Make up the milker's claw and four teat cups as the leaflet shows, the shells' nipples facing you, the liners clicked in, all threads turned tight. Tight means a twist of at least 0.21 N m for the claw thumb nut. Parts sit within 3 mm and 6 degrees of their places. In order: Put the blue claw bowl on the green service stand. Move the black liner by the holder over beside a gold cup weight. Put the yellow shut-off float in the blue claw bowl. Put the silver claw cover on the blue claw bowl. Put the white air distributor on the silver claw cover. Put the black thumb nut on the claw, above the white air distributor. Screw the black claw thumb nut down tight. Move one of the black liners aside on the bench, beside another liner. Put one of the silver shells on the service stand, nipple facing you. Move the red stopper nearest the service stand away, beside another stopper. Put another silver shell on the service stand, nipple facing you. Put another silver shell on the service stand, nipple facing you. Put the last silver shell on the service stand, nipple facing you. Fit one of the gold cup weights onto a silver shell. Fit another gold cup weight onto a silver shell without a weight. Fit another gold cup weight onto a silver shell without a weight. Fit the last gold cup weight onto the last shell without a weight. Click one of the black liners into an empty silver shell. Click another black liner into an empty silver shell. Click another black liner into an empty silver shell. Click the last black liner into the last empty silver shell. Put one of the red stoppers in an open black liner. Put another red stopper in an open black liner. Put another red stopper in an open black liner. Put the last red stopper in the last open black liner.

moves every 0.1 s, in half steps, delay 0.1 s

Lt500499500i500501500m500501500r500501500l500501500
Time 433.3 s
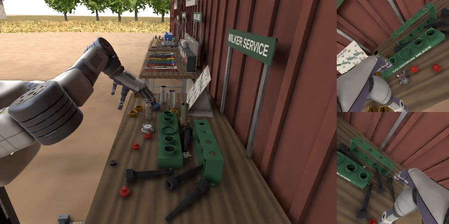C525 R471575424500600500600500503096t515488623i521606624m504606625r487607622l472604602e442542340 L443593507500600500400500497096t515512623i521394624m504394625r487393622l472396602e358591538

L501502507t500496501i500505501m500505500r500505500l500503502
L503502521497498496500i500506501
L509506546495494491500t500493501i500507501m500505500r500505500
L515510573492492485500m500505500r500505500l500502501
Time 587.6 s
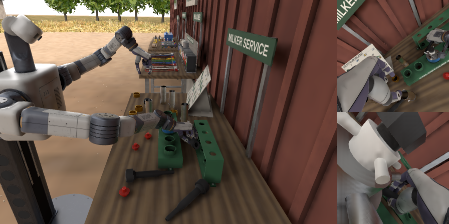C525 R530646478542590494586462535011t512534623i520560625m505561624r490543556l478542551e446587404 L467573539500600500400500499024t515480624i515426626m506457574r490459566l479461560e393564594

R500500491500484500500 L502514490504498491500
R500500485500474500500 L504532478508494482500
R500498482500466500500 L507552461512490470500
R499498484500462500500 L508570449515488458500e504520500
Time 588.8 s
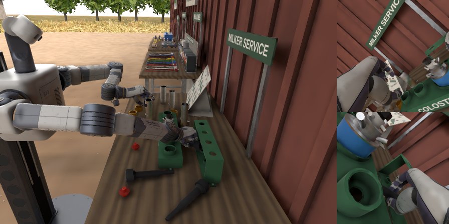C525 R528646470539590520548462579011t513534623i520560625m505560624r490543556l478542551e446572393 L475610512564569533428569492024t515480624i515426626m506457574r490459566l479461560e418584577

R499498464501480503500 L496542432522496473500e519628425
R494498460500472500500e498498490 L489544415530498474500e498656415
R488500455500468500500 L482546401536498475500e492644399
R487502448499478502500 L478540391539498478500e494610394
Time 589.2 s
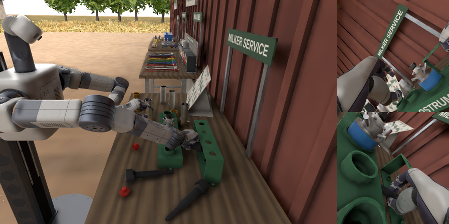C525 R528645463534590526534462586011t513534623i520560625m505560624r490543556l478542551e446568393 L474619498575549544444583503024t515480624i515426626m506457574r490459566l479461560e425608560

R491500449499486502500 L479538398537498482500e485588405
R494498462500486500500 L485548429526500486500e468576436
R499500469500484500500 L491556463515500492500e455568468
R508502477500482500500 L497550488e457554489
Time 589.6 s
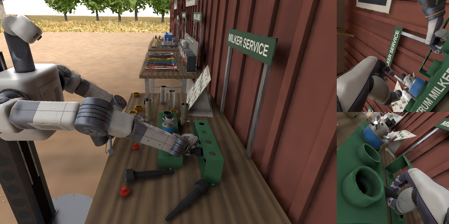C525 R526645453530590530523462590011t513534623i520560625m505560624r490543556l478542551e445569388 L470627479579528555454586522024t515480624i515426626m506457574r490459566l479461560e421628541

R510500478 L500536496e465536499
R504500469500510500500 L502518501500502500500e479518503
R495498458500530500500
R497498454500538500500
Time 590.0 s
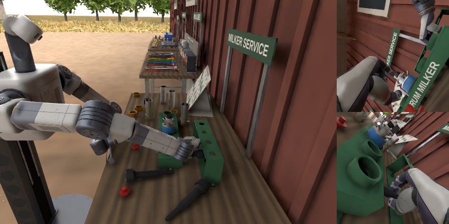C525 R527646448529590532518462591011t513534623i520560625m505560624r490543556l478542551e445571388 L470635477579525555455586525024t515480624i515426626m506457574r490459566l479461560e414636539

R504498458500540500500
R510500465500540500500 L500500500
R510498474500540500500
R507500481500538500500
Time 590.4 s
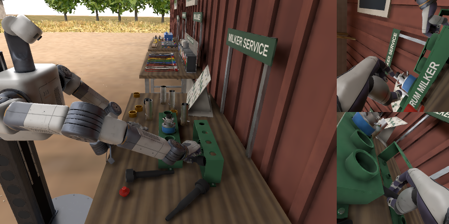C525 R528646439536590523542462582011t513534623i520560625m505560624r490543556l478542551e441567376 L470635477580525555456586525024t515480624i515426626m506457574r490459566l479461560e414636540

R503502488500538500500
R500502491500538500500
R499500488500540500500
R500498482498540499500
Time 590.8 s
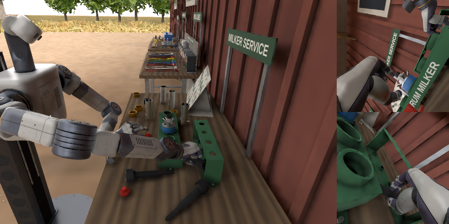C525 R529646436541591513563462568011t513534623i520560625m505560624r490543556l478542551e438576366 L470635477580525555456586525024t515480624i515426626m506457574r490459566l479461560e414636540

R498496481498542499500 L500500500
R497496483500540500500
R495498487501540498500
R494500495501540498500
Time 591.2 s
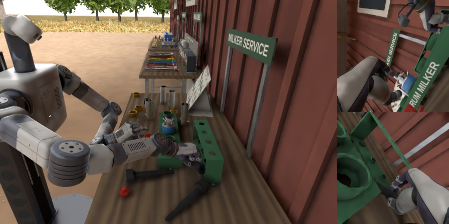C525 R528646432542591500580463548011t513534623i520560625m505560624r490543556l478542551e434589361 L470635477580525555456586525024t515480624i515426626m506457574r490459566l479461560e414636540

R491492505500536500500
R495466506500524500500
R498438504498512499500
R498416499
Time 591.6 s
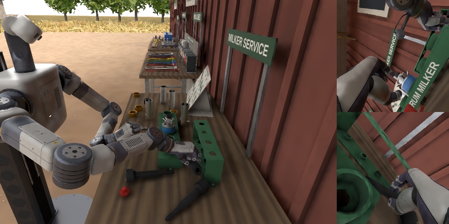C525 R527643431542590491588462528011t513534623i520560625m505560624r490543556l478542551e435592364 L470635477580525555456586525024t515480624i515426626m506457574r490459566l479461560e414636540

R499406497
R499400497
R490402493501502503500
R464412472503504508500e483442466
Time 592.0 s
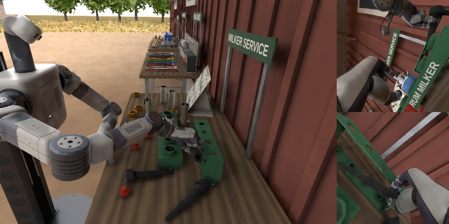C525 R527625431542590489589462526011t513534623i520560625m505560624r490543556l478542551e435583362 L470635477580525555456586525024t515480624i515426626m506457574r490459566l479461560e414636540

R441424451505506513500
R428432438506508516500
R425436439508508517500
R425440439507508519500e451482444
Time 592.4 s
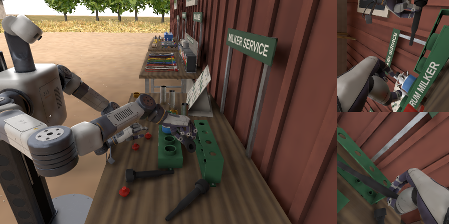C525 R516609423535593490592468521011t513534623i520560625m505560624r490543556l478542551e429573353 L470635477580525555456586525024t515480624i515426626m506457574r490459566l479461560e414636540

R425438439507510519500e449482448
R424438436505510518500e446474451
R426438437506508516500
R425438439508508517500
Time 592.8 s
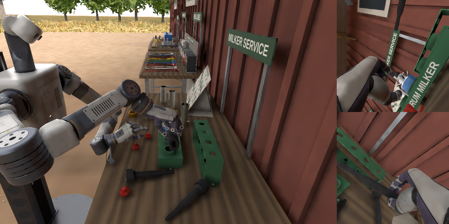C525 R501596410523597493597478514011t513534623i520560625m505560624r490543556l478542551e419568342 L470635477580525555456586525024t515480624i515426626m506457574r490459566l479461560e414636540

R425438439507508519500
R424436436507510519500
R426438437505510518500
R432442442506508516500
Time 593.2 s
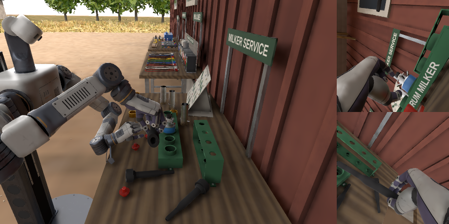C525 R485584398512599497599489508011t513534623i520560625m505560624r490543556l478542551e407564333 L470635477580525555456586525024t515480624i515426626m506457574r490459566l479461560e414636540

R441452451505506513500
R460466464504504511500
R475478477501504507500
hold
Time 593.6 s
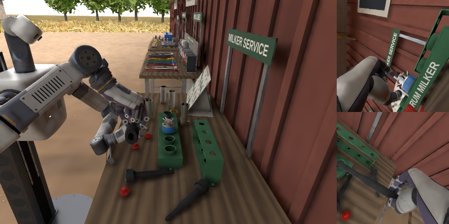C525 R473574388503600500600497503011t513534623i520560625m505560624r490543556l478542551e399562329 L470635477580525555456586525024t515480624i515426626m506457574r490459566l479461560e414636540

hold
R500500500
hold
hold
L500492500e496502500
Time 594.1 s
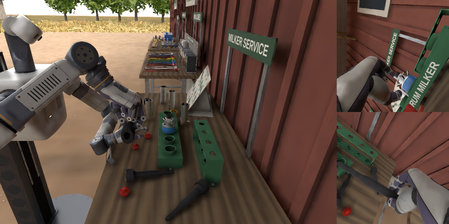C525 R471573387501600500600499502011t513534623i520560625m505560624r490543556l478542551e398562329 L470635477580525555456586525024t515480624i515426626m506457574r490459566l479461560e414636540

L500478500e487510500
L500456509496500503500e479514508
L501434521493502506500e473516516
L506426549484502515500e465512537
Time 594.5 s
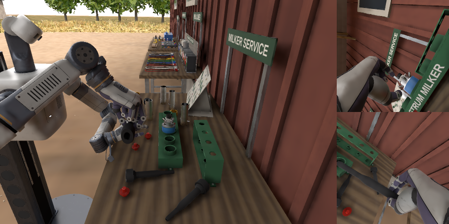C525 R471573386501600500600499502011t513534623i520560625m505560624r490543556l478542551e398562329 L470630478579526555455586524024t515480624i515426626m506457574r490459566l479461560e412638540

L510432582474504523500e469498561
L513438605467506529500e478478580
L513442610464506530500e484464587
L514444608463506531500e483456585
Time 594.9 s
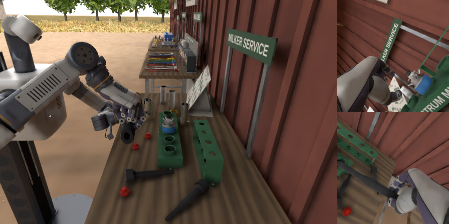C525 R471573386501600500600499502011t513534623i520560625m505560624r490543556l478542551e398562329 L472617492575546547443581512024t515480624i515426626m506457574r490459566l479461560e406637551

L515444606465506532500e481448584
L513440605466506535500e483442580
L511436604466506535500e483436574
L505430597468506540500e495432564
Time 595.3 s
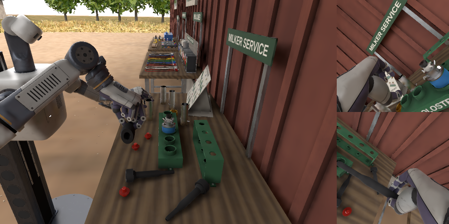C525 R471573386501600500600499502011t513534623i520560625m505560624r490543556l478542551e398562329 L474607513563572529426567496024t515480624i515426626m506457574r490459566l479461560e402627568

L500426586474508545500e509424551
L492416574478512552500e524406544
L486412559482514553500e530386540
L481412546486514553500e528378535
